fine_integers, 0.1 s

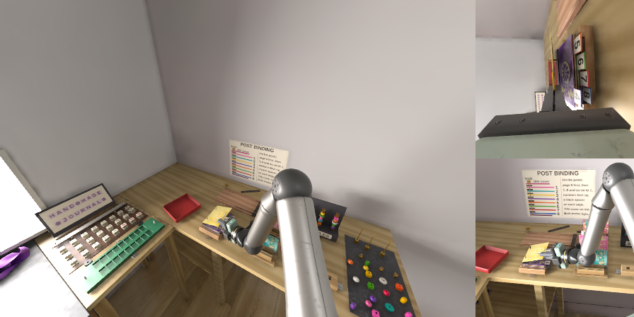R 601 154 79, 78 58 -24, -13 -22 -97, 2. Base. Camera 23 139 736, 88 -11 -46, -12 -99 0
60117,15373,7936,-17114,7599,-7237,157,0,0,0

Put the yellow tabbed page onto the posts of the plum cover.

60114,15372,7521,-17266,7610,-7250,50,-10,7,-1
